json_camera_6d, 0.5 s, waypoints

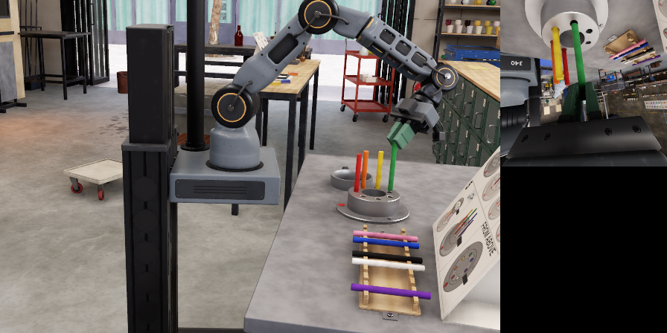R 350 -63 1342, -60 77 -20, 57 25 -78, 11. Base. Camera 1330, 3 -96 -28
{"arm": {"position": [0.350, -0.063, 1.342], "rotation": [0.557, 0.586, 0.588, 0.569, 0.246, -0.785], "gripper": 0.011}, "base": [0.000, 0.000, 0.000]}

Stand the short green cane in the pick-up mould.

{"arm": {"position": [0.350, -0.054, 1.345], "rotation": [0.560, 0.584, 0.587, 0.566, 0.248, -0.786], "gripper": 0.000}, "base": [0.000, 0.000, 0.000]}
